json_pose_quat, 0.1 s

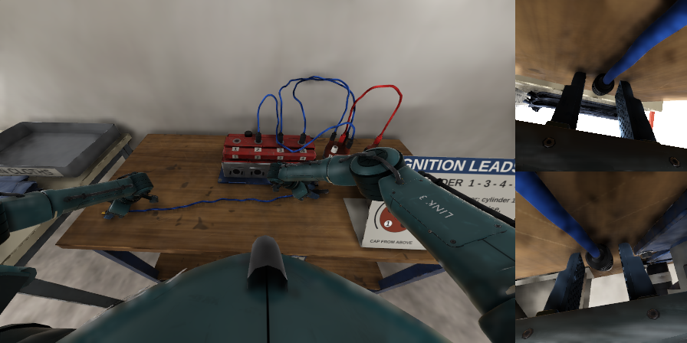R 534 -207 15, 13 -77 -63, 99 16 1, 36. L 416 553 15, -13 77 -63, -99 -16 0, 32. Base. Head 2 47. Camera 108 3 573, 69 3 -72, 4 -100 0
{"right": {"position": [0.534, -0.207, 0.015], "rotation": [0.330, 0.587, 0.686, -0.277], "gripper": 0.036}, "left": {"position": [0.416, 0.553, 0.015], "rotation": [0.278, -0.688, 0.584, 0.328], "gripper": 0.032}, "base": [0.000, 0.000, 0.000], "head": [0.039, 0.812]}

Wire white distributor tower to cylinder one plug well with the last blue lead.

{"right": {"position": [0.534, -0.207, 0.012], "rotation": [0.327, 0.588, 0.687, -0.274]}, "left": {"position": [0.417, 0.552, 0.014], "rotation": [0.276, -0.688, 0.586, 0.327]}}
